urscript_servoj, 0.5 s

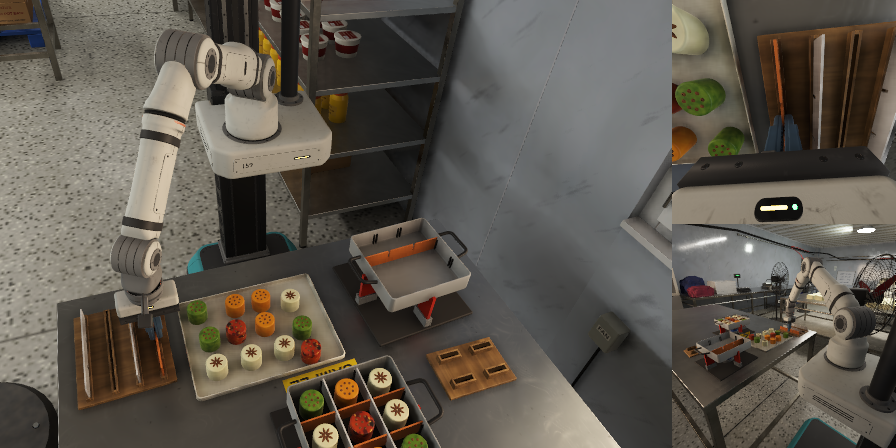R joints 33 56 81 0 43 -34, 596 -342 33, 1 0 -100, 2 -100 0, 3. Torso joints 539. Base. Camera 1299 -291 933, -67 32 -67, 36 93 8
servoj([0.5677, 0.9786, 1.4094, 0.0005, 0.7458, -0.5918])
rq_move(249)
set_torso([0.539])
set_base([0.000, 0.000, 0.0000])

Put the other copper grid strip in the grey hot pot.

servoj([0.5403, 0.8507, 1.4578, 0.0024, 0.8252, -0.7118])
rq_move(255)
